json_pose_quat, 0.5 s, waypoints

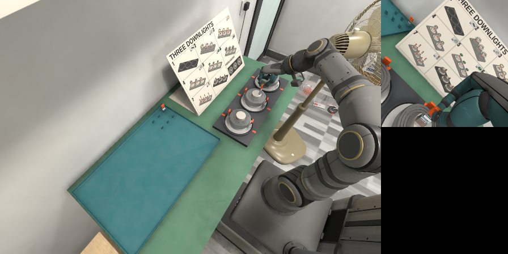R 328 -273 153, 4 1 -100, 100 -2 4, 0, tips 13 34 104, 14 47 105, 6 38 53. Base. Camera 238 287 688, 34 -38 -86, -80 -60 -5
{"arm": {"position": [0.328, -0.273, 0.153], "rotation": [0.012, 0.714, 0.700, 0.017], "gripper": 0.000, "thumb": [0.013, 0.034, 0.104], "index": [0.014, 0.047, 0.105], "middle": [0.006, 0.038, 0.053]}, "base": [0.000, 0.000, 0.000]}

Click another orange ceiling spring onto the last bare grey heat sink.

{"arm": {"position": [0.293, -0.430, 0.135], "rotation": [0.019, 0.713, 0.700, 0.017], "gripper": 0.001, "thumb": [0.014, 0.042, 0.101], "index": [0.015, 0.038, 0.102], "middle": [0.006, 0.038, 0.052]}}
